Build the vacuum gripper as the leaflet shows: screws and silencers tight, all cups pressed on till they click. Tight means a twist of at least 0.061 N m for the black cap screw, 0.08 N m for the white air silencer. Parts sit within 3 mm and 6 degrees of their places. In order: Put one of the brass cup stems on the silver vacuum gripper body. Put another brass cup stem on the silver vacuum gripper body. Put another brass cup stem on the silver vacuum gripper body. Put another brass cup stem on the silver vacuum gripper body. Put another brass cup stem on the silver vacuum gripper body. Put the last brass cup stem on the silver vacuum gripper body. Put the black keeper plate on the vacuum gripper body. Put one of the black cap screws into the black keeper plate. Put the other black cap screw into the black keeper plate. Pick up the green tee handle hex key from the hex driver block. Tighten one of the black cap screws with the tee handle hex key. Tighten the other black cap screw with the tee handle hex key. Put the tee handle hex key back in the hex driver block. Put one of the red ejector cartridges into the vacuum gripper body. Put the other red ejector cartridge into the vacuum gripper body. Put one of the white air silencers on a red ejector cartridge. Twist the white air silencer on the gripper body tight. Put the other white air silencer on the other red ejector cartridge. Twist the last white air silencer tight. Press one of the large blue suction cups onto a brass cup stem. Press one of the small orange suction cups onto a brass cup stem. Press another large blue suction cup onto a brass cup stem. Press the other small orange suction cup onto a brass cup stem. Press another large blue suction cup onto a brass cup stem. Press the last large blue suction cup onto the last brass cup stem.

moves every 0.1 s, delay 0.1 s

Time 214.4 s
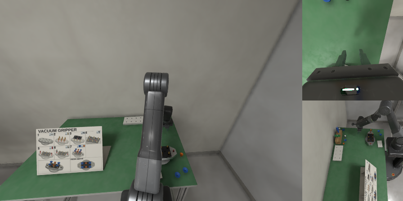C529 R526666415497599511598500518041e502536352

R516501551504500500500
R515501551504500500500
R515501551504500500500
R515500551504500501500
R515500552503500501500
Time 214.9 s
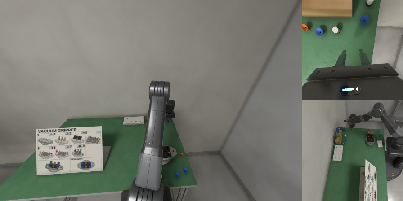C529 R535667443497598517598500518041e507549366

R514501552503500500500
R513503552504500500500
R513504551504500500500
R512508547504500500500
R510513542504500501500
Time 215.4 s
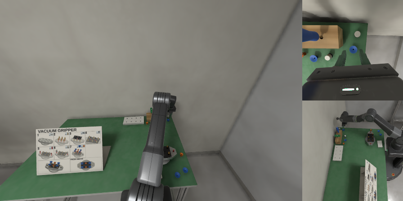C529 R543669472496597522598500518041e511570379

R507514529
R503512516
R500506506
hold
hold
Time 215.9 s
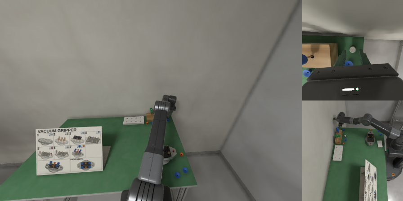C529 R545675483495597525598500518041e513590387

hold
R499500499
hold
hold
R498499498
hold
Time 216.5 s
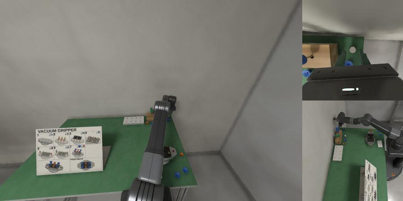C529 R545675483495597525598500518041e513590387

hold
hold
R500502500
R500506501
R500512502
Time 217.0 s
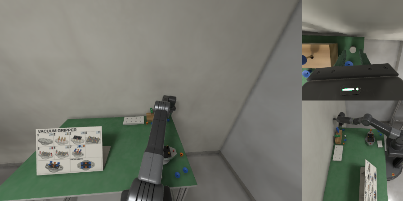C529 R545676483495597525598500518041e513590387

R499515503
R499513503
R499508502
R499503500501500499500
hold
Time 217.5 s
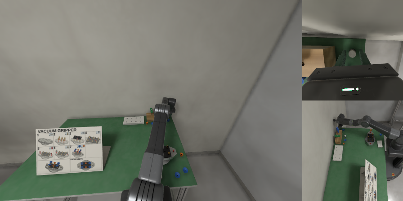C529 R545683485495597525598500518041e514597388

hold
R499499499500500500460
hold
hold
hold
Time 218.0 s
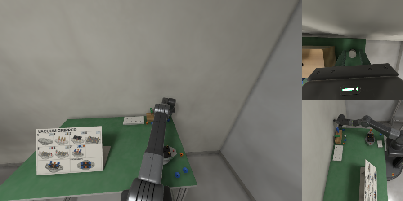C529 R545683485496597525598500518041e513596389

hold
hold
R500497499
R500492499
R499484497
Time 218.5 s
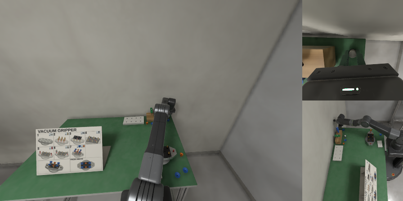C529 R545682485496597525598500518022e513596388

R498476487500499500500
R497470475500498500500
R497473461500497500500
R496481450499497500500
R495488445499497500500
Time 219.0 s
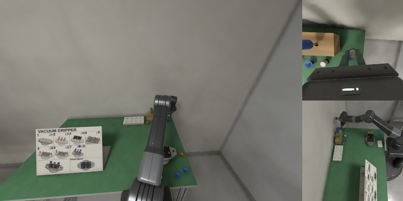C529 R544670473495597526598499522022e513577382

R495491444499496500500
R495494444499496500500
R496495444500496500500
R496496444500496500500
R495496444499497500500
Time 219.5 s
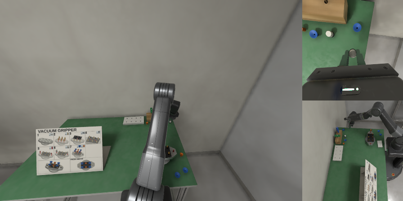C529 R542667443493596525596499528022e513552366

R495496444499497500500
R496495444499496500500
R496495444499496500500
R495496445500497500500
R495496445500497500500
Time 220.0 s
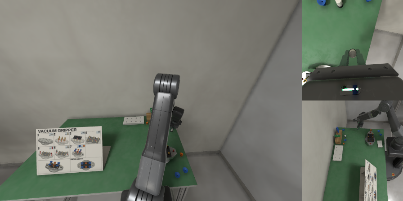C529 R540665413492597524594499535022e512537351

R496496444499496500500
R496496444499496500500
R496497445500497500500
R496499448500497500500
R496502453499497500500
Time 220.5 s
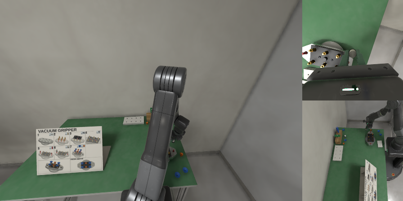C529 R539663384490597524592499540022e512527336

R497505467499498500500
R498507481
R499505493
hold
hold
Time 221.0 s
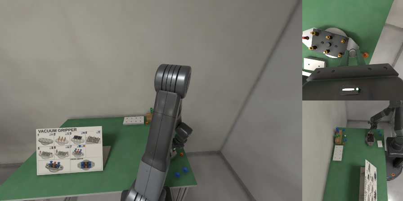C529 R538666371489597523591500542022e514524331

hold
R499500499
hold
R500501499
R500503499
R500504499
R500505499
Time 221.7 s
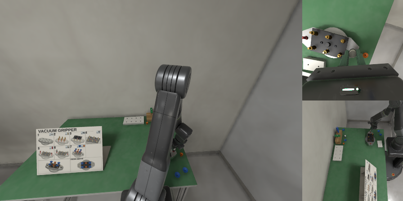C529 R538667371489597523591500543022e514525332

R499505499
R499504499
R499504499
R500504499
R500505500
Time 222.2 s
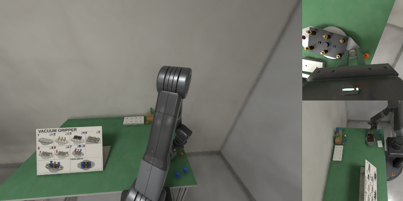C529 R538669371489597523591500542022e516526334

R499504500
R499502499
R499499499
hold
hold
hold
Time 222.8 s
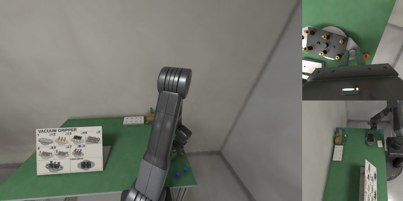C529 R538671371489597523591500542022e516527335

hold
hold
R499499499500500500510
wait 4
R500500499498499499500
R500500499495499497500
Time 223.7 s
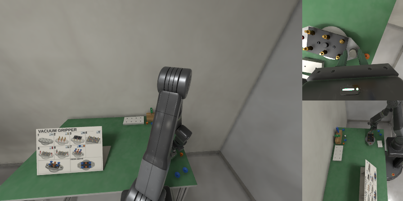C529 R538671371489597523591500542032e516527335

R499500499490500495500
R499500499486501494500
R499499500487500494500
R500499500491499495500
R500499499495484497500
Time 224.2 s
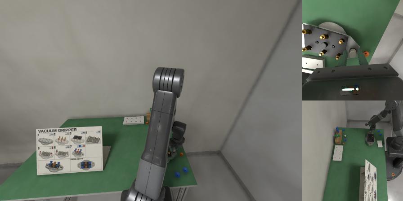C529 R538671371497600505590500543032e511529339

R500500499498465498500
R499500499500455499500
R499500499500453500500
R499499499500453500500
R500499499500453500500
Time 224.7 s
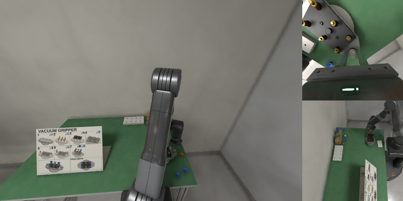C529 R538671371500600500549500587032e510529341

R500499499500452500500
R499499499500452500500
R499500499500453500500
R499500499500453500500
R500499499500452500500
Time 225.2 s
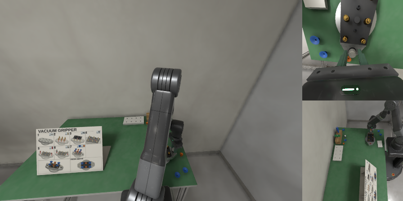C529 R538671371500600500463500593032e510529341

R500499499500454500500
R499499499500469500500
R499500500500487500500
hold
R500499499501500500487
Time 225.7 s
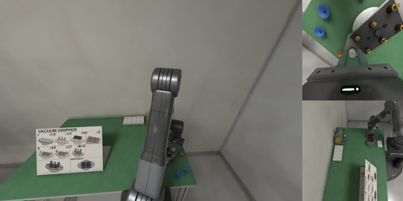C529 R538671371500600500415500552032e510529341

hold
hold
hold
R499500500500502500500
R499500500500519500500
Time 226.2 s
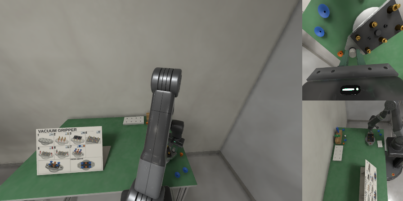C529 R538671371500600500415500552022e510529340

R499500500500541500500
R499500500500553500500
R499500500500555500500
R499500500500556500500
R499500500500556500500
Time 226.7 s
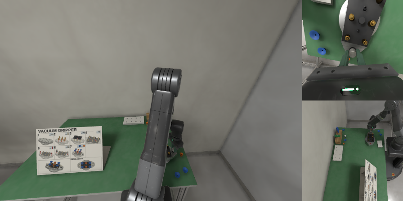C529 R538671371500600500469500595022e510529341

R499500500500556500500
R499500500501556500500
R499500500501556500500
R499500500500556500500
R499500500500556500500
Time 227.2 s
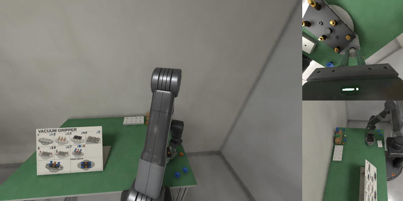C529 R538671371500600500567500575022e510529341

R499500500501556500500
R499500500501556500500
R499500500501556500500
R499500500501555500500
R499500500501555500500
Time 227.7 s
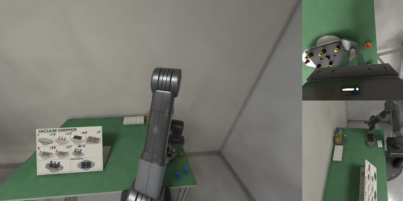C529 R538671371500600500598500479022e510529341

R499500500500556500500
R499500500500556500500
R499500500501555500500
R499500500501555500500
R499500500501556500500
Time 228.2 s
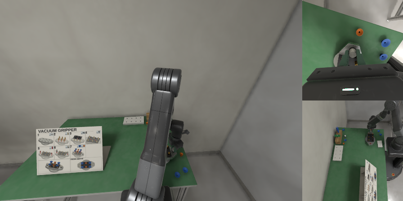C529 R538671371500600500532500405022e510529341

R499500500501556500500
R499500500501555500500
R499500500501555500500
R499500500501556500500
R499500500501556500500
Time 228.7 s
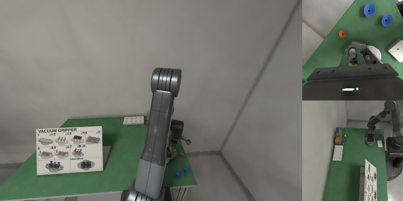C529 R538671371500600500434500425022e510529341

R499500500501555500500
R499500500501554500500
R499500500500537500500
R499500500500515500500
hold
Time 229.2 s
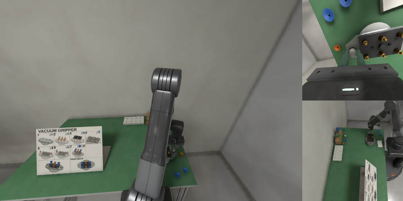C529 R538671371500600500400500508022e510529341

hold
R499500500501500500510
hold
R499500500500499500500
hold
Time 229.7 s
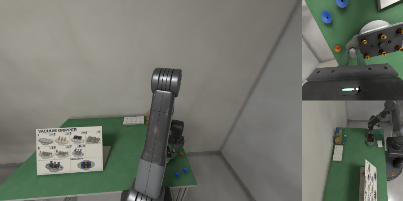C529 R538671371500600500401500512024e510529341

hold
hold
R499499498500491500500
R499499499500470500500
R500499499500452500500
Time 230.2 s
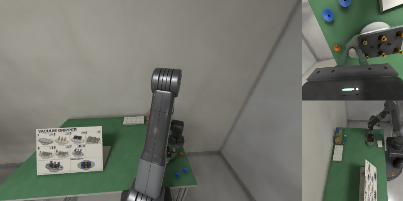C529 R538671371500600500400500500032e510529341

R500500499500446500500
R499500499500445500500
R499499499500444500500
R500499499500444500500
R500500499500445500500
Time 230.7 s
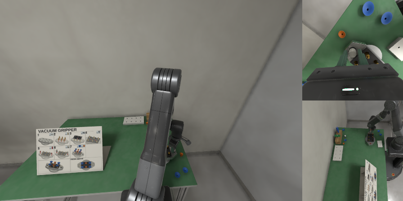C529 R538671371500600500448500415032e510529341

R499500500500445500500
R499499500500445500500
R500499499500444500500
R500499499500444500500
R499500499500445500500
